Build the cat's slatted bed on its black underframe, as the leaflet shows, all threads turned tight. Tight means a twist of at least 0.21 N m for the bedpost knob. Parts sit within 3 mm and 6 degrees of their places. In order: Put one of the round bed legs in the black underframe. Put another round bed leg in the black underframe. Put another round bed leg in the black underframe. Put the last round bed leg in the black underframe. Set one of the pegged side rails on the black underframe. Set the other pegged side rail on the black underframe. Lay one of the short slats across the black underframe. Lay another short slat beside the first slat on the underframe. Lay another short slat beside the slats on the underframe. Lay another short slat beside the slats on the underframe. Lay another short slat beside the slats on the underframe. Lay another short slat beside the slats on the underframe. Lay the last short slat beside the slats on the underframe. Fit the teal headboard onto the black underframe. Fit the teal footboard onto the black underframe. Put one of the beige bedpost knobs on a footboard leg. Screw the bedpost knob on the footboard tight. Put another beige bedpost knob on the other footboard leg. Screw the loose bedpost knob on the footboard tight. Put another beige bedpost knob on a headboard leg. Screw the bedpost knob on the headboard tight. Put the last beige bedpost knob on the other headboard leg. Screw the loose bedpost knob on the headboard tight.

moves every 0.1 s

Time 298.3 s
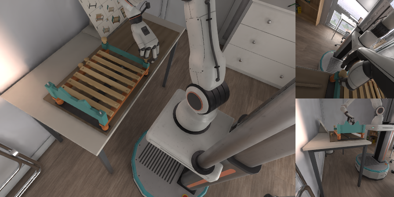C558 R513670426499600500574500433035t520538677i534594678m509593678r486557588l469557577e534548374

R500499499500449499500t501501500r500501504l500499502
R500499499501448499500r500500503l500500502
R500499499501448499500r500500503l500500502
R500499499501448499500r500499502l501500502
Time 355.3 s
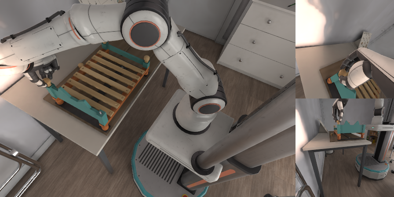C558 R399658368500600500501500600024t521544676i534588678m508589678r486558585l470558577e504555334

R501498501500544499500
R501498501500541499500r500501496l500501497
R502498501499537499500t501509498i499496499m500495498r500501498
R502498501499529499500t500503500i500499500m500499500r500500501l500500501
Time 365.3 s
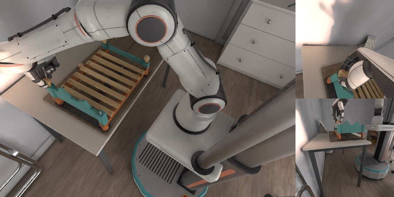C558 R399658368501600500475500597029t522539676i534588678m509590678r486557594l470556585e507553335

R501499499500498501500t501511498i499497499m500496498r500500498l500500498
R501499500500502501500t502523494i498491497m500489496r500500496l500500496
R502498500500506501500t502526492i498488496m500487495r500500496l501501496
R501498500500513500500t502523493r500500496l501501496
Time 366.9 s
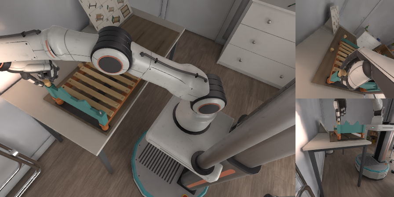C558 R399658368500600500566500575021t517545676i534587677m508587677r486561580l469560572e484580336

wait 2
Rt511523493i497489497m500490496
Rt504509498i499496499m500496498
Rt500499500i500501500m500501500
Rt500499500m500501500
Rt500499500i500502500m500502500
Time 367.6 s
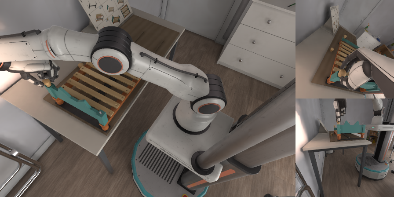C558 R399658368500600500566500575026t516542676i534589677m508589678r485561580l469560572e484581336

Rt501499500i500502500m500502500
Rt501496500i500505500m500506500r500499501l500499501
Rt503494500i500505500m501506500r501496504l501498505
Rt504495500r500497509l500498504
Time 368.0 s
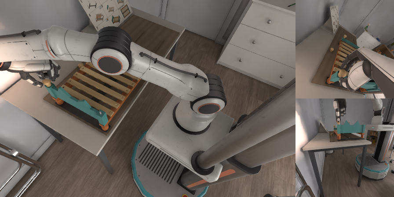C558 R399658368500600500566500575036t518537676i534594677m508595677r486558583l469558575e484581336

Rt503498500i499502500r500500507l501498507
Rt502502501i499500501m500499501r500500510l501498509
R501498500500493500500t501505500i499499500m500498500r500499506l501498507
R501498501500485500500t501501500i500500501m500499500r500499504
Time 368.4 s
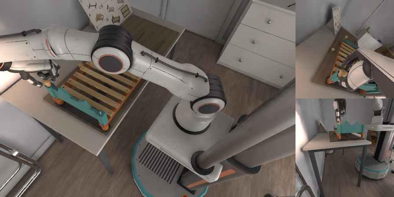C558 R399658368501600500561500580034t521539676i533594678m509594678r486557593l470555584e484580336

R502498500500475500500t500504500i500495500m500495500
R502499499500466501500
R502498498500466501500i500494500m500495500
R502497499500472501500t500498500i500495500m500495500
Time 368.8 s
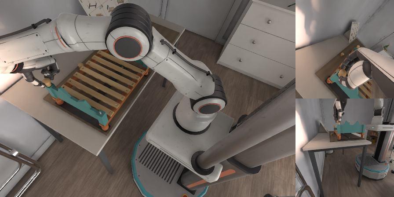C558 R399658368501600499520500598027t521541677i534590679m509589678r486557594l470555584e495564334

R501498500501483501500i500499500m500495500
Rt501509498i499495498m500496498r500500499l501500499
Rt502522494i498490496m500492495r500500496l501501497
R501499500500501501500t503531490i498485495m500487493l501501496
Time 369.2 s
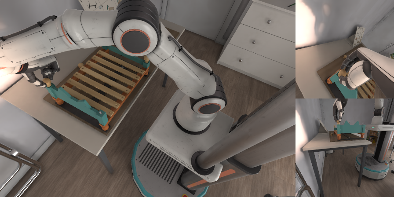C558 R399658368501600500510500600023t521543676i533588678m509587677r486557591l470556582e499560334

R501498500500507500500r500500496l501501496
R501498501500514500500i498485495m499486494r500500496l501501496
R501498501500520500500t503525492i497487496m499487495r500501496
R501498501500524500500t505528491i497486495m499486494r500501496l500501497
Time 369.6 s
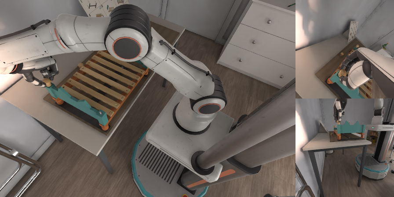C558 R399658368500600500532500595022t517544676i534586677m508588677r486558586l470557578e494565334

R502498501499525500500t508528491r500501496l500501497
R502498500499524500500r500501496l500501497
R502498500500521500500t512528491r500501496l500501497
R502498500500518500500
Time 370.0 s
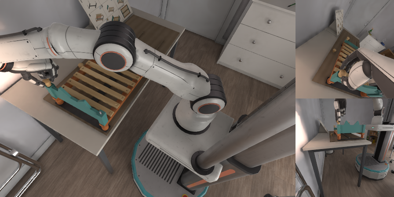C558 R399658368500600501561500579021t513545675i534585677m508587677r486559581l469559574e486576335

R502498500499511500500t516528491r499502498l500501498
hold
hold
Rt514526492i497488496m500487495r500501499
Rt506512497i498494498m500494498
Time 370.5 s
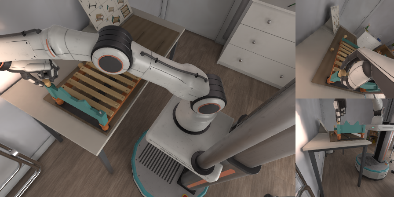C558 R399658368500600500565500576022t516544675i535586677m509587678r486560580l469559572e484580336

Rt499500500i500499500m500501500r500499500
R501498501t499499500i500501500r500499500
R501498501500501500500t499498500i500501500m500502500
Rt500498500i500502500m500502500
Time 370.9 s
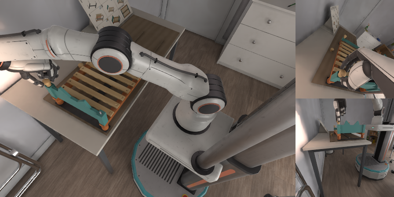C558 R399657368500600500566500575026t514542676i535588678m508590678r486559580l469559572e484581336

R502499500t500497500i500503500m500503500
Rt504495500i500506500m500506500r500497504l501498505
Rt505496501i499506500r500498509l500498505
Rt505498501r500499507l501497508
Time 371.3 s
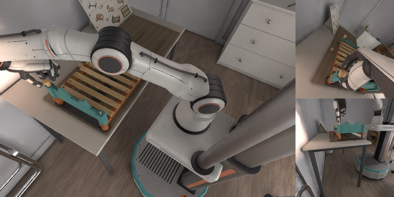C558 R399657368500600500566500575037t518537676i534595678m508596678r486557586l469557577e484581336

Rt503499501r500500504
Rt502500500r500500503l500501504
Rr500500503l500500503
Rt501500500r500500503
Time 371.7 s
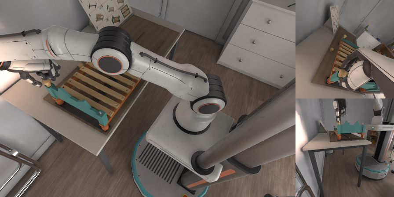C558 R399657368500600500566500575038t521537676i534596678m508596678r486557591l469556583e484581336

Rr500500503
Rr500500503l501499502
hold
R502498500
R502490501
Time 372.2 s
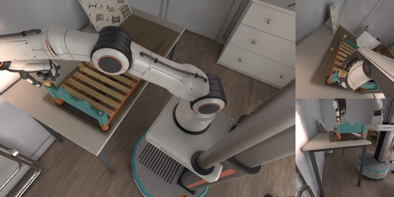C558 R399657368500600500566500575038t521537677i534596678m508596678r486557594l470555585e484581336

R502479502500499500500t500501500m500499500
R503474505500494500500t500503500i500499500l500500499
R505476510500488500500t500501500i500501500
R507486516500481500500t500503499i500499500m500498499
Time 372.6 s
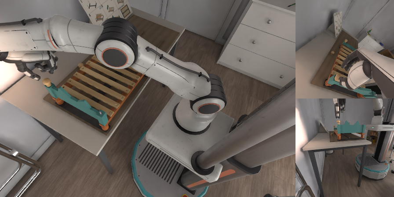C558 R400647371500600500556500583036t521539677i534596678m508595678r486557594l470555584e487575336

R507497521500474500500t500501500i500501500m500499500
R508506523500471500500t500502500i500499500
R509510524501469501500t501507499i499497499m500497499r500501497l500501498
R509513526501466501500t500499500i500499500m501500500r500500499l501500499
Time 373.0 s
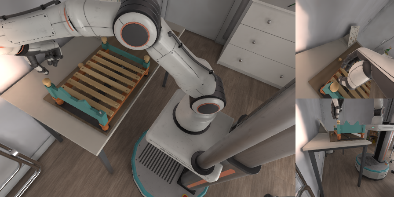C558 R402651382501600500514500599029t522543676i533594677m508593677r486558592l470556583e500560339

R510514527500465501500r500500501l500500501
R510514527500464501500
R511515528500463502500
R510514527500464502500
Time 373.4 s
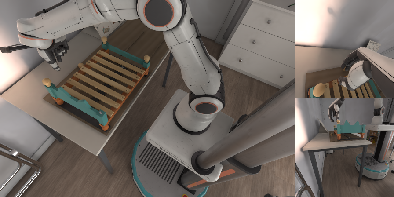C558 R406658393502600499461502592034t521539676i534594678m509594678r486557594l469555585e512549344

R509514526500466502500
R509513525500468502500
R508510520500475502500
R506506515500482502500
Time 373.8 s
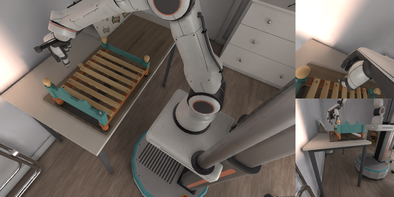C558 R408663402502600499426502567034t521539676i534594678m509594678r486557594l469555585e518547350

R504505512500486501500
R505505512500487501500
R504505512500487501500
R505505511500487501500
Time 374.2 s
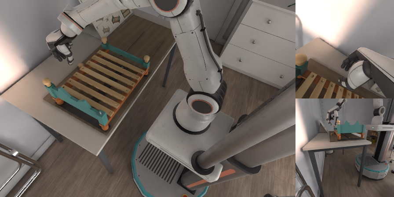C558 R409666407501600500414501551034t521539676i534594678m509594678r486557594l469555585e519548355

R505505511500487501500
R504505511499487501500
R504505510499487500500
R504505510500487500500
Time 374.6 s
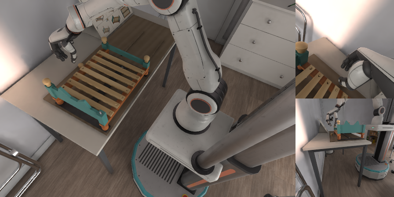C558 R411668412502600499406502533034t521539676i534594678m509594678r486557594l469555585e519549360

R504504510500487501500
R505506513499484501500
R505508515499481501500
R506508517500479501500
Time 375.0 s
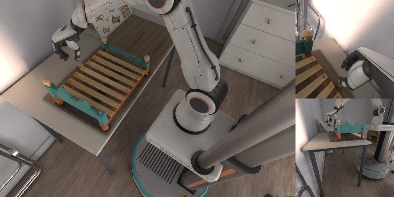C558 R412671418501600499400501508034t521539676i534594678m509594678r486557594l469555585e517553366

R507509518500477501500
R508512523499471500500
R508519524499469500500
R508528521499474500500
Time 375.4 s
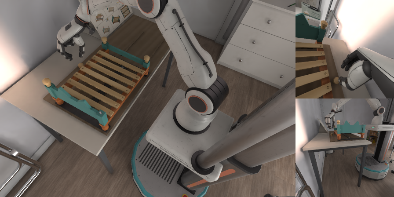C558 R414678427501600500406501467034t521539676i534594678m509594678r486557594l469555585e512565379

R507532514499482500500
R504530507499491500500
R502520502500497500500
R501509500
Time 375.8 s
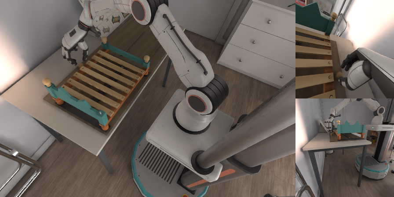C558 R415689430501600498411500455034t521539676i534594678m509594678r486557594l469555585e508577387

hold
hold
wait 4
R500500499
hold
